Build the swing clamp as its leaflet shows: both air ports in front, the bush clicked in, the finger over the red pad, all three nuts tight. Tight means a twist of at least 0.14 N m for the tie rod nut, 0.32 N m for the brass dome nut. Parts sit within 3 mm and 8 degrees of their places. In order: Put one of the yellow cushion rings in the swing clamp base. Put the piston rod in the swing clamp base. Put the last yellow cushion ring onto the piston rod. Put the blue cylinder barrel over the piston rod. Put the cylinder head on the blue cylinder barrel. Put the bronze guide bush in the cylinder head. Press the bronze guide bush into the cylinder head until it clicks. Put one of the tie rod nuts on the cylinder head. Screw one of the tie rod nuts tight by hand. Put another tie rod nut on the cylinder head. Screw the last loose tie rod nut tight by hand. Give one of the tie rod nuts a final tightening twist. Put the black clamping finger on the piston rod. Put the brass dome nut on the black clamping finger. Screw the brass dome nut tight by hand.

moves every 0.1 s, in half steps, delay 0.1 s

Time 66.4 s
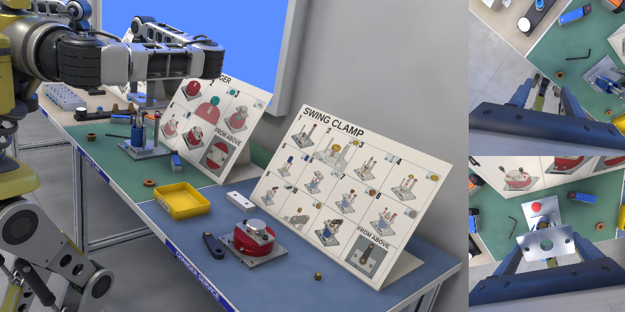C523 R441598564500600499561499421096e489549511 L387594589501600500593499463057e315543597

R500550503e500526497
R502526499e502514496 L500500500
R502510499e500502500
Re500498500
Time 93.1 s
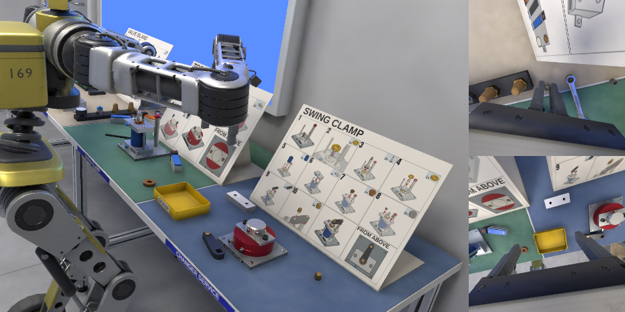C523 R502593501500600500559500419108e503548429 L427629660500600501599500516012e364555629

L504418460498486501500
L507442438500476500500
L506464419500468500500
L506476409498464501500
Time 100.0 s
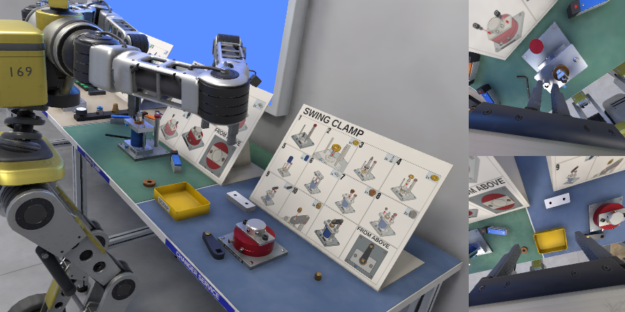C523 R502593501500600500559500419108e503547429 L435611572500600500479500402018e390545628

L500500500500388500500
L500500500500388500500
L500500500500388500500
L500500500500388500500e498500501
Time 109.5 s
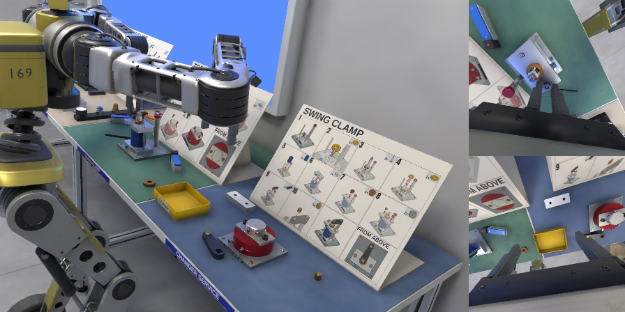C523 R502593500500600500559500419108e503548429 L435613572500600500402500518018e389550628

L500500500500500500500
L500500500
L500500500500500500482
hold
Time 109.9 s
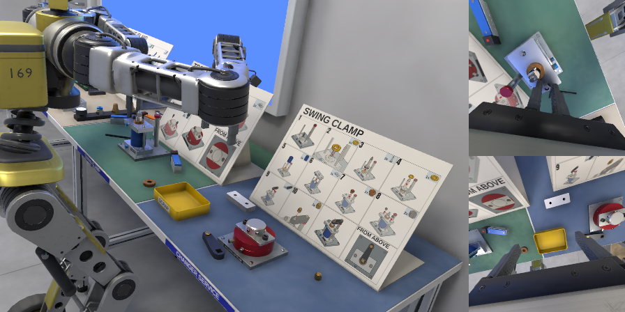C523 R502593501500600500559500419108e503548429 L435613572500600500401500515018e389550628

hold
hold
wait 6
L500502500500544500500
L500502500500590500500e503488500
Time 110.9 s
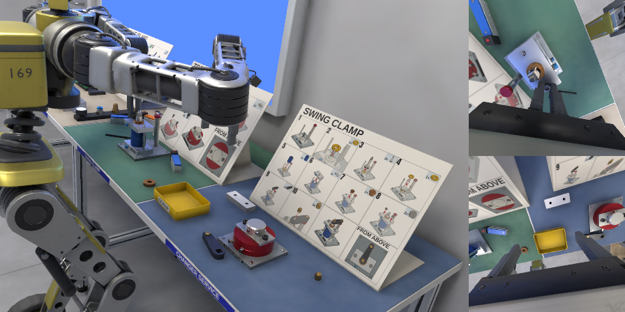C523 R502593501500600500559500419108e503548429 L435613572500600500402500518012e389550628

L502502499500608500500
L502502499500608500500
L502502499500610500500
L502502499500610500500e503494500
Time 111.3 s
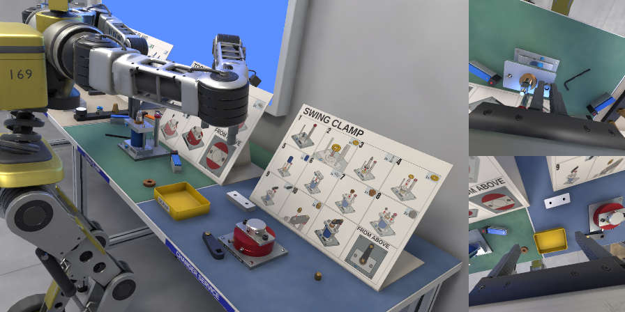C523 R502593501500600500559500419108e503548429 L434613572500600500443500582012e390548628

L502502499500610500500
L502502499500610500500
L502502499500610500500e503494500
L502502499500610500500
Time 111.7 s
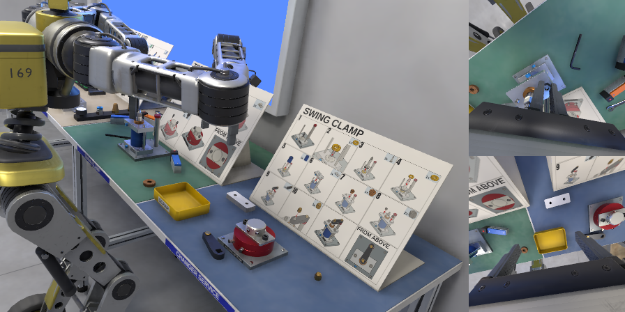C523 R502593501500600500559500419108e503548429 L434613572500600500520500598012e390547628

L502502499500610500500
L500502497498610501500e503494498
L500502497498610501500
L500502497500610500500
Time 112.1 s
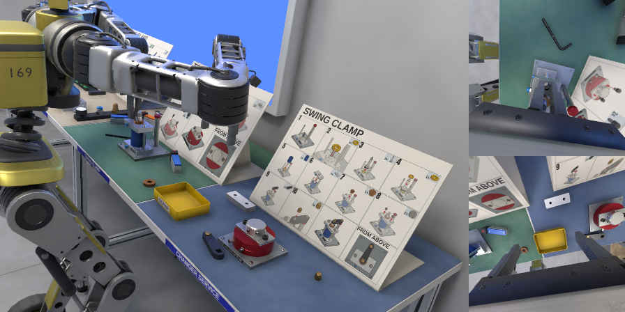C523 R502593500500600500559500419108e503548429 L434613572500600500584500554012e390546628

L500502497499610498500e500488500
L500502497498610501500
L500502497498610501500
L500502497500610500500
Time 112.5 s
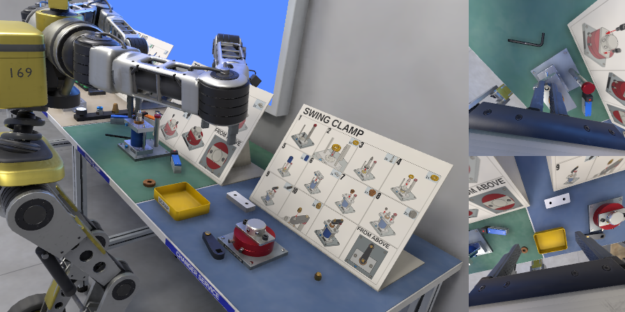C523 R502593501500600500559500419108e503548429 L435613572500600500597500476012e390544627

L500502497500610500500
L500502497500610500500
L499502498498610501500e500488500
L499502498498610501500
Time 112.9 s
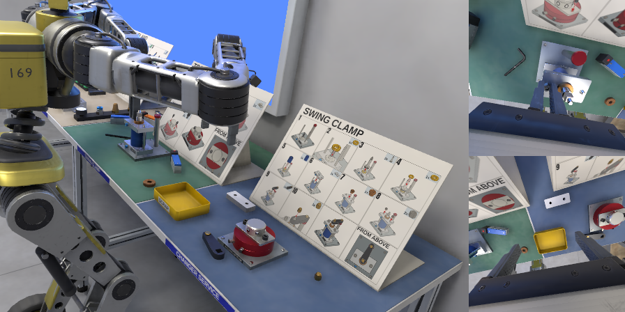C523 R502593501500600500559500419108e503548429 L435613572501600500550500414012e391544627

L499502498500610500500
L499502498500610500500
L499502498500610500500
L499502498501602502500e506494498
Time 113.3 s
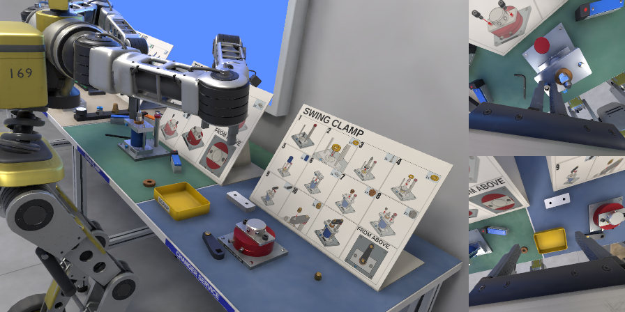C523 R502593501500600500559500419108e503548429 L435614572501600500472500404012e391542627

L499502498500564500500
L500502500500524500500
hold
hold
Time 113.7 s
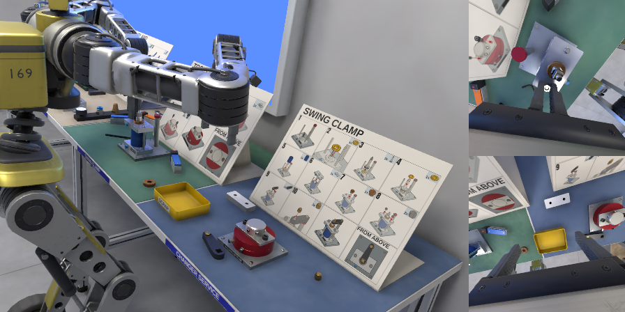C523 R502593501500600500559500419108e503548429 L435614572500600500437500422012e391541627

L500502500500498500510
L500502500500498500506
hold
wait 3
L500498500500496500500
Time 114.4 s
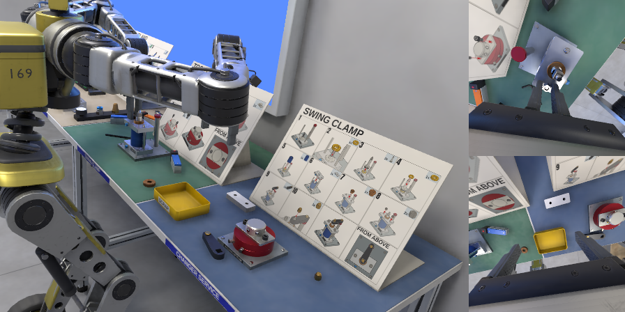C523 R502593501500600500559500419108e503548429 L435614572500600500437500422018e391541627

L500490500500484500500
L500484500500466500500
L500488500500432500500
L500494500500404500500e498496501
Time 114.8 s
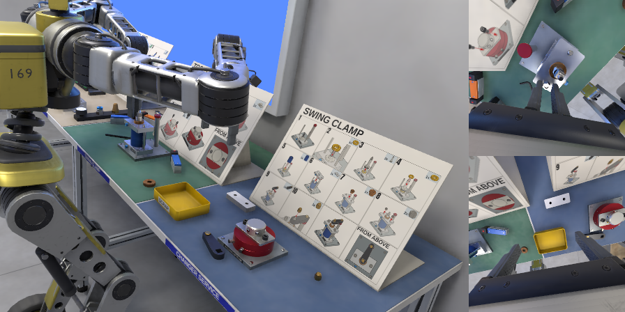C523 R502593501500600500559500419108e503548429 L435612572500600500453500412018e391541627

L500500500500392500500
L500500500500388500500
L500500500500388500500e500502500
L500500500500388500500
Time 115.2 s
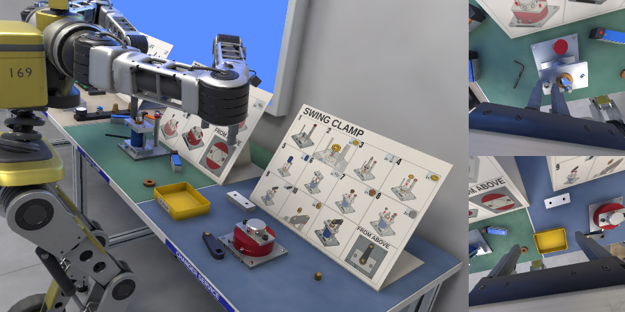C523 R502593501500600500559500419108e503548429 L435611572500600500530500405018e391541627

L500500500500388500500
L500500500500388500500
L500500500500388500500e500502500
L500500500500388500500
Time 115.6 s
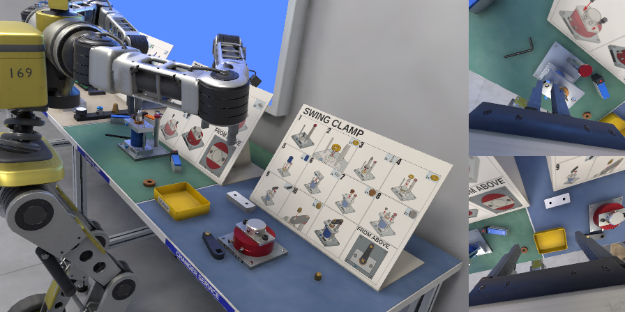C523 R502593501500600500559500419108e503548429 L434611572500600500591500458018e390542627

L500500500500388500500
L500500500499388498500e499502498
L500500500499388498500
L500500500500388500500
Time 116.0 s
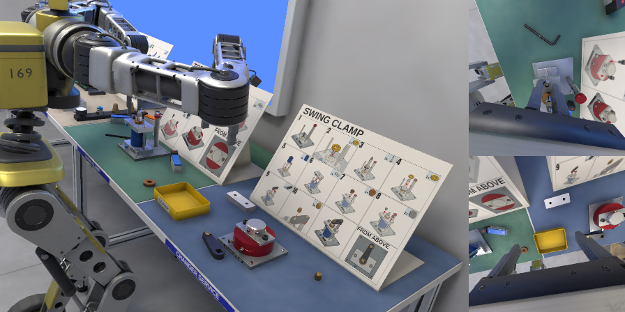C523 R502593501500600500559500419108e503548429 L435611572500600500592500538018e390543627

L500500500500388500500
L500502500500390500500e502500499
L500500500500390500500
L500500500500388500500
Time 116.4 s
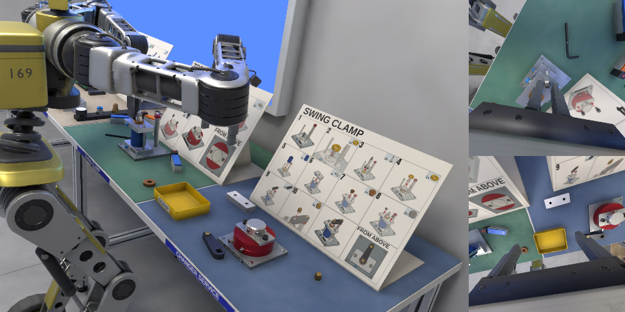C523 R502593501500600500559500419108e503548429 L435611572500600500535500594018e390544627

L500500500500388500500
L500500500500388500500e500502500
L500500500500388500500
L500500500500388500500
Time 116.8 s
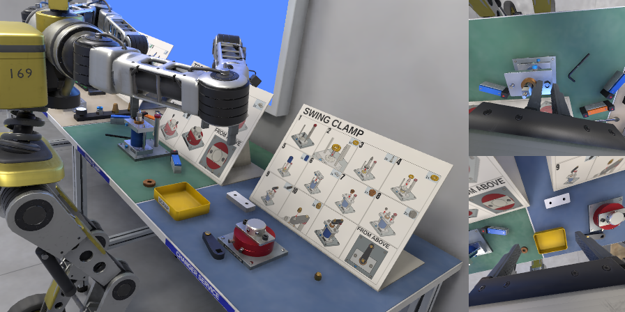C523 R502593501500600500559500419108e503548429 L435611572500600500455500589018e390544628

L500500500500388500500
L500502500500392500500e502504499
L500510500500418500500
L500516500500450500500
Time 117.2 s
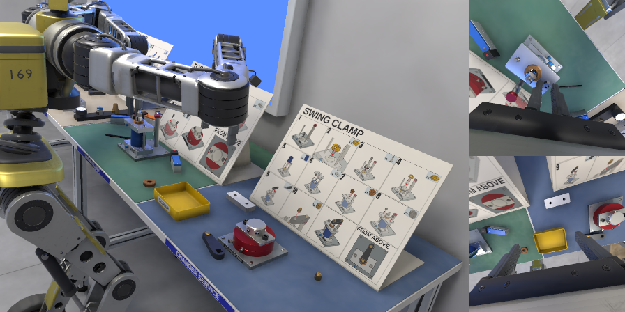C523 R502593501500600500559500419108e503548429 L435612572500600500405500531018e390546628

L500512500500476500500
L500504500500492500500
hold
hold
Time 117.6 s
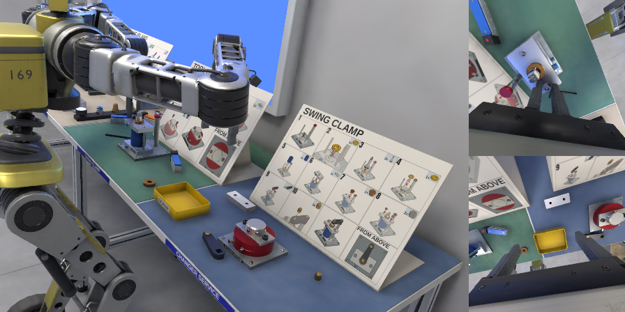C523 R502593501500600500559500419108e503549429 L435614572500600500401500515018e390547628

L500500500500500500482
hold
hold
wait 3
L500500500500546500500
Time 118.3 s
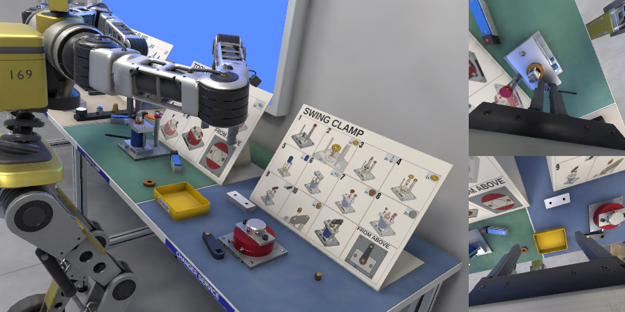C523 R502593501500600500559500419108e503549429 L435614572500600500401500515012e390547628

L500500500500592500500e503492498
L500500500500610500500
L500500500500612500500
L502500499500612500500e501490502
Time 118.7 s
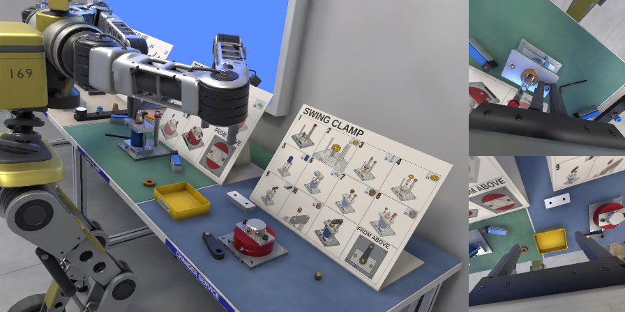C523 R502593501500600500559500419108e503548429 L434614572500600500422500563012e390546628

Re501500502 L502500499500612500500
L502500499500612500500
L502500499500612500500e502494499
L502500499500610500500
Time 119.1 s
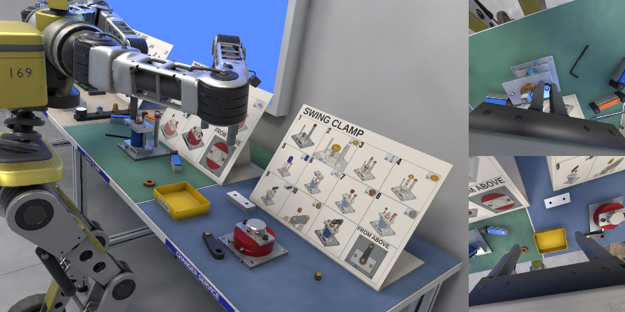C523 R502594500500600500559500419108e503548429 L434614572500600500494500600012e390545627

L502500499500610500500
L502500499500612500500e503492498
L502500499500612500500
L500500497500612500500
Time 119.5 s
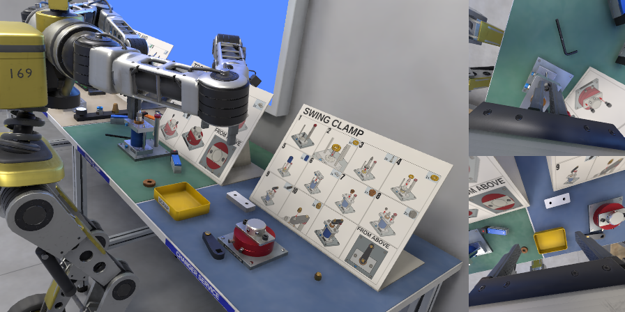C523 R502593501500600500559500419108e503548429 L434614572500600500568500573012e391543627

L500500497500612500500e501490502
L500500497500612500500
L500500497498612501500
L500500497498612501500
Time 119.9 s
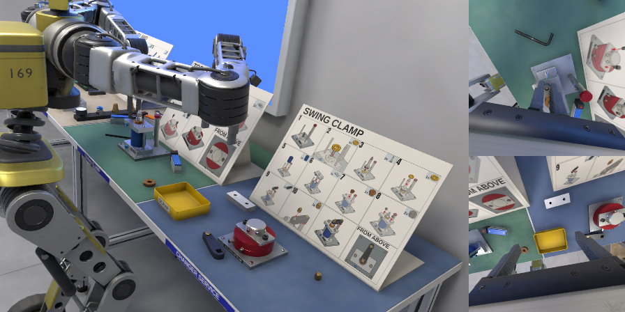C523 R502593501500600500559500419108e503548429 L435614572500600501600500499012e391542627

L500500497500612500500e503494498
L500500497500612500500
L499500498500612500500e500488500
L499500498498612501500
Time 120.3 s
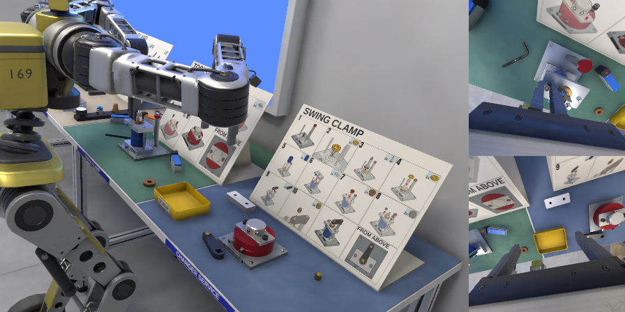C523 R502593501500600500559500419108e503548429 L435614572500600501567500426012e391541627

L499500498498604501500
L499500498500566500500
hold
hold
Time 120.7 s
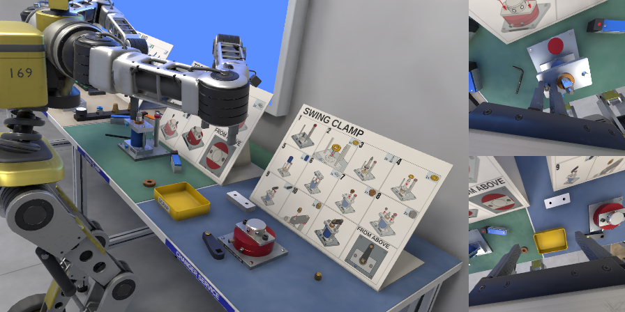C523 R502593501500600500559500419108e503548429 L435614572501600500505500400012e391540627

hold
L499500498500500500510
L499500498500500500506
hold
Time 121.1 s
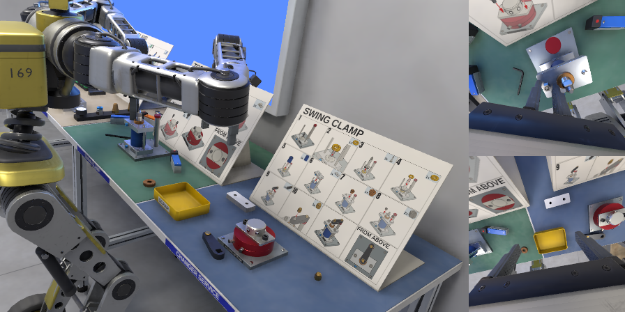C523 R502593501500600500559500419108e503548429 L435614572501600500502500400022e391540627

hold
hold
hold
L500474500
L502446503
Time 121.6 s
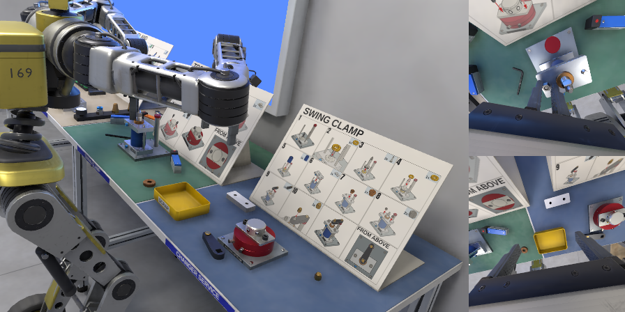C523 R502593501500600500559500419108e503548429 L434614572500600500503500400018e391540627

L505426516502496499500
L508424531502492499500
L514446554504480495500e454474504
L522476575507470490503e450492506
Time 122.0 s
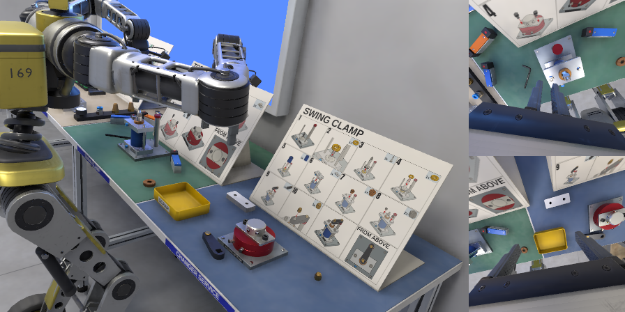C523 R502593501500600500559500419108e503548429 L436598577502600501507501400018e386534627

L526496590511464487500e449502507
L526504597509464489500
L527504599509464489500
L525504600511464487500
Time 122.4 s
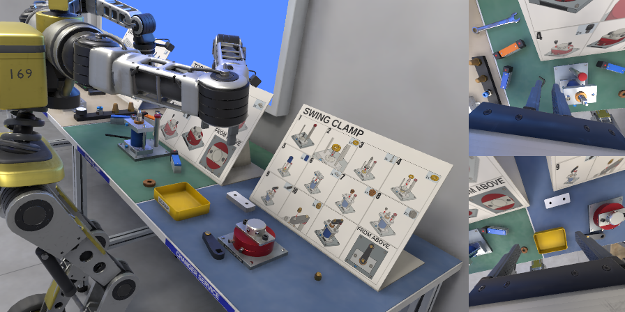C523 R502593500500600500559500419108e503548429 L441597596509599508533505406021e376533628

L525504600511464487500
L525504600509466486503
L525504600509466486500
L524504598511464487500
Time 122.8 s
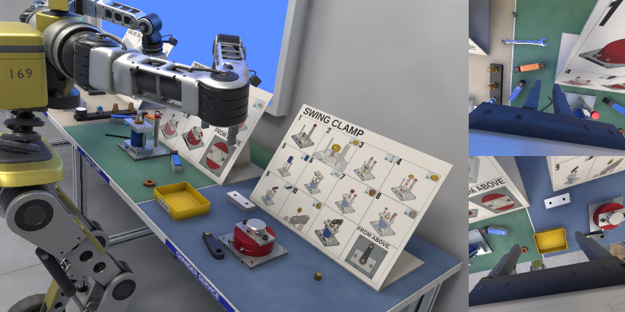C523 R502593501500600500559500419108e503548429 L447598618515597518557507418024e370536629

L524504598511464487500e507498500
L526504597509464486500
L527502599509464486500
L524504598511466487503
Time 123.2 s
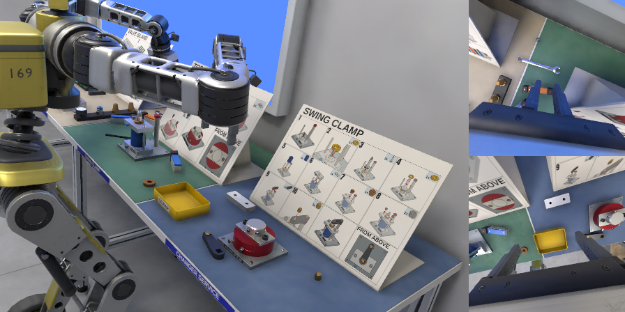C523 R502593501500600500559500419108e503548429 L452599639518594529577505437024e371537629

L525506596511466487500
L523514590509466489500
L522540575507474490500
L518568559505484494500
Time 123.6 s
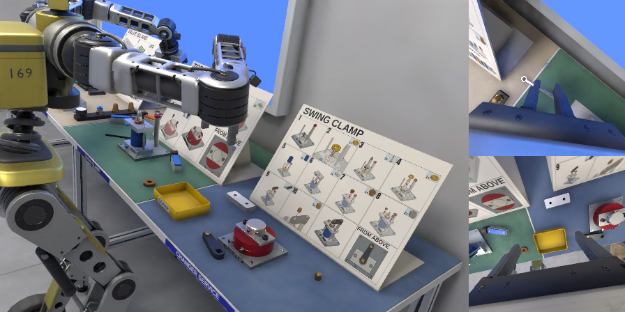C523 R502593501500600500559500419108e503548429 L457601659516590540591502458027e376539629

L514588539502494496500
L512592523
L507578513
L505554506
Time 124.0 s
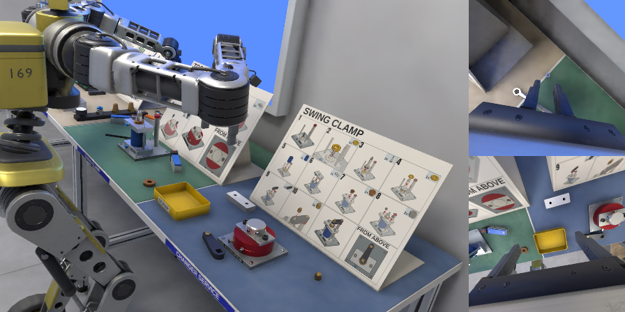C523 R502593501500600500559500419108e503548429 L459619667516589542593500463027e383547629

L504528502
hold
L500502500
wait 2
L505520506500506500500
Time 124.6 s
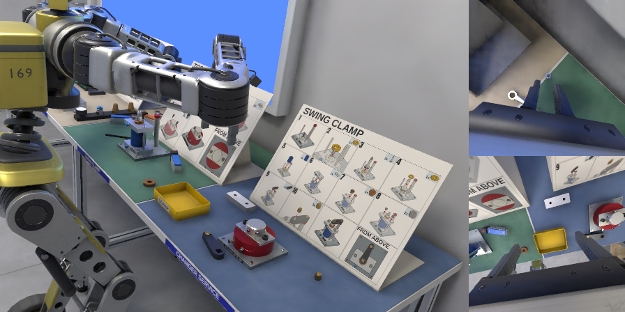C523 R502593501500600500559500419108e503548429 L459625668517589542593500462027e385550629

L508540514500512500500
L511552519500516500500
L511550519502516499500
L509540516
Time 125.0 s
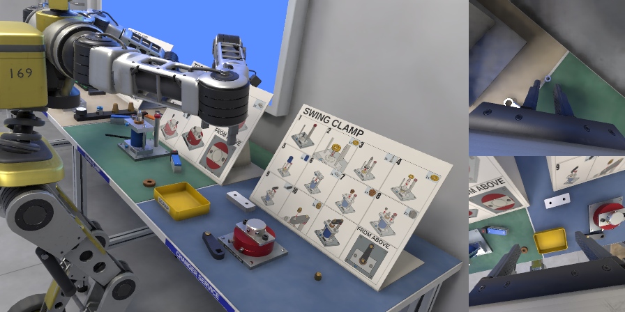C523 R502593501500600500559500419108e503548429 L461632671520589540590500456027e387554628

L507526510
L505512506
hold
hold
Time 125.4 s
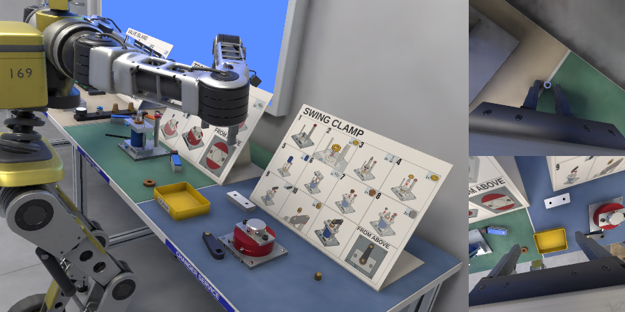C523 R502593501500600500559500419108e503548429 L462638673522589540588500452027e390558627

hold
L500500500500500500473
hold
hold
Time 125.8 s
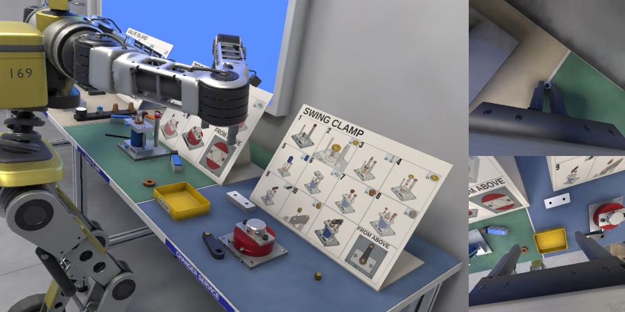C523 R502593501500600500559500419108e503548429 L462638673522589540588500452013e390558627

hold
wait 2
L495478489
L486452478e471462511
L481426467
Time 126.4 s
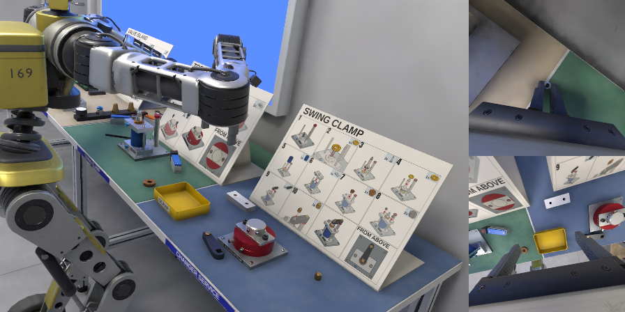C523 R502593501500600500559500419108e503548429 L462635672522589540588500452012e389557627

L477416458498500501500
L470418445498498501500
L462430434498494501500
L453452421500488500500
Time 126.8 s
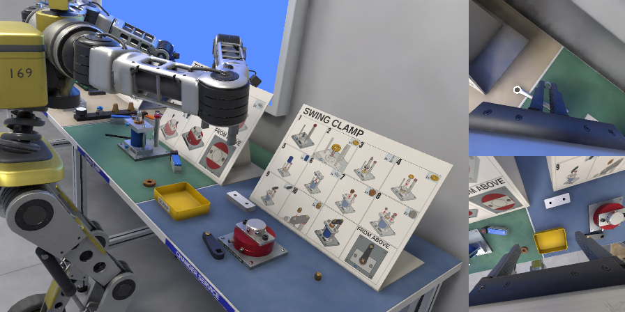C523 R502593501500600500559500419108e503548429 L456618662522589540588500453012e378547629

L448474411500484500500
L451484405498480501500
L459486402500478503500
L469484399500474503500
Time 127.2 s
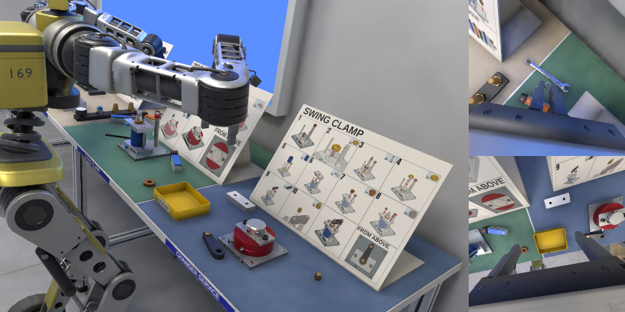C523 R502593501500600500559500419108e503548429 L446612642517589543593500464012e368544630

L481482398498468501500e542486500
L492480397498464501500e563482499
L499480397500462500500e581486493
L504478393500462500500
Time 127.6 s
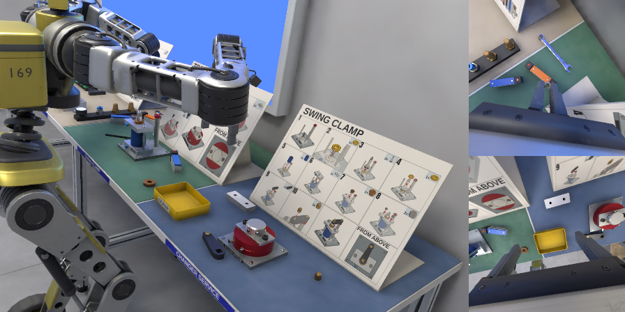C523 R502593501500600500559500419108e503548429 L442608621506589545599500487012e375541629

L507476394500462500500
L507476394498460501500
L506478392498462501500e602468461
L506478392498462501500e600446447
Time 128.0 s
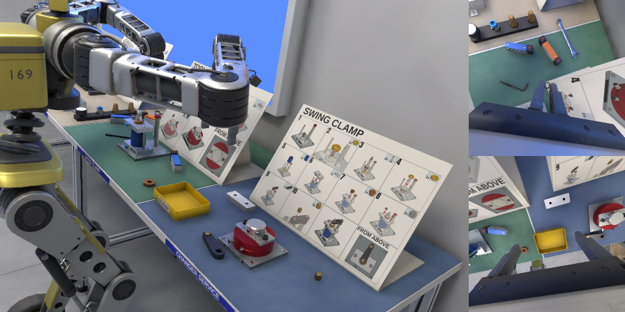C523 R502593501500600500559500419108e503549429 L444603598493589545599500515012e396539625

L506476395500462500500e594438435
L506478395500460500500e585450429
L507478394500460500500e574472435
L507482397498462501500e566492438
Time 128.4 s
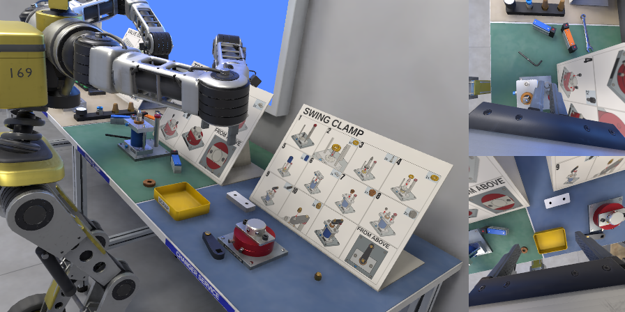C523 R502593501500600500559500419108e503548429 L445598575481589542590500543012e416528612

L506494407498464501500
L505530435499476498500
L501564464499488498500
L501566487
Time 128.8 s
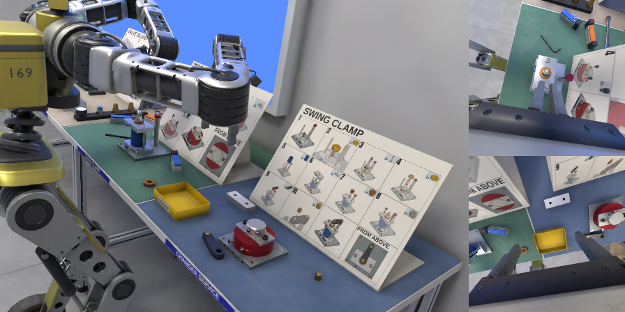C523 R502593500500600500559500419108e503548429 L446600558472589536579500561012e429529600

L502550496
L500528500
hold
hold
